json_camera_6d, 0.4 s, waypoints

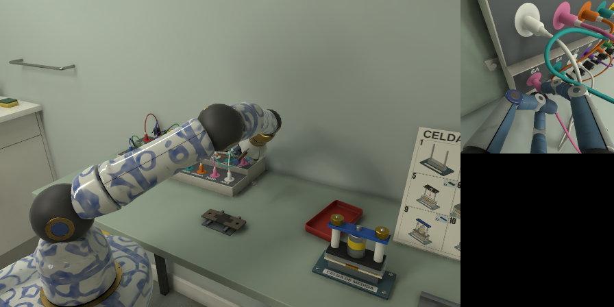R 49 17 1275, -23 42 88, -33 -88 33, 17, tips 0 22 115, 9 10 141, -8 11 142. Base. Camera 626, -5 -91 -41
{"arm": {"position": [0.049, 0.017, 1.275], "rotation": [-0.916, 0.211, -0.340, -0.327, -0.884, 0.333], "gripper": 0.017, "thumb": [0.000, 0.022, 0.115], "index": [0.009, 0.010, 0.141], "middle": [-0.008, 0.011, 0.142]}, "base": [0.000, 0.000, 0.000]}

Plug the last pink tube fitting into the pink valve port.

{"arm": {"position": [0.048, 0.038, 1.287], "rotation": [-0.915, 0.202, -0.349, -0.329, -0.874, 0.357], "gripper": 0.002, "thumb": [0.000, 0.021, 0.118], "index": [-0.004, -0.002, 0.135], "middle": [0.003, -0.002, 0.136]}, "base": [0.000, 0.000, 0.000]}
